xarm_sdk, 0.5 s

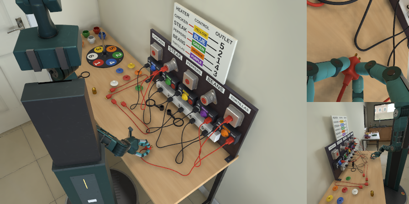R 20 -338 43, 17 -79 -59, -78 -47 41, 15, tips 0 -23 151, 4 2 149, -18 10 151. Base. Camera -791 -232 1308, 67 -11 -73, -15 -99 1
arm.set_servo_cartesian([20.0, -338.3, 43.1, 145.2, -44.5, -33.1])
arm.set_gripper_position(88)
arm.move_thumb(0.0, -22.7, 151.1)
arm.move_index(3.8, 2.2, 149.4)
arm.move_middle(-18.0, 10.4, 151.1)
base.move(0.0, 0.0, 0.0)

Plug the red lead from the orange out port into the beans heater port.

arm.set_servo_cartesian([19.9, -338.3, 47.0, 145.1, -44.5, -33.1])
arm.set_gripper_position(3)
arm.move_thumb(0.0, -10.9, 146.2)
arm.move_index(-3.2, -2.8, 145.4)
arm.move_middle(-5.0, 1.4, 144.1)
base.move(-0.2, 0.0, 0.0)
